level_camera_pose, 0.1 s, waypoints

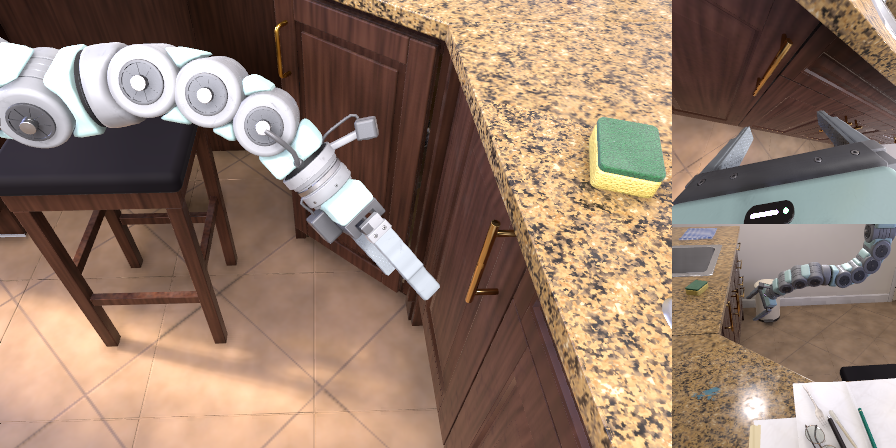R 86 504 375, 65 68 -34, 26 -61 -75, 110. Base. Camera 1288, 0 74 67, 100 0 0
R522626344565568466526439425110 B500500500

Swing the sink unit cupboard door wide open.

R523625345570566472516448416110
